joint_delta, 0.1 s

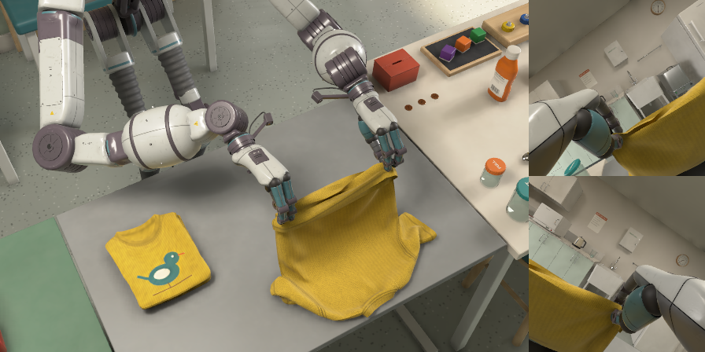R joints 78 29 -51 104 -2 -70 58, 892 -67 216, 56 -1 -83, 83 -3 56, 0, tips 22 52 152, 29 72 154, 5 69 154. L joints 62 30 -23 105 11 -59 30, 899 224 215, 55 -2 -83, -83 3 -55, 0, tips 21 -50 152, 29 -70 154, 6 -68 153. Torso joints 420. Base. Camera 1600 -558 1432, -53 33 -78, 53 85 -1

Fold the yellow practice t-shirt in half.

R477510496530499480507500t504527487i500479491m501492496 L470517498530501487515500t505473488i501519492m500507496 B500500500
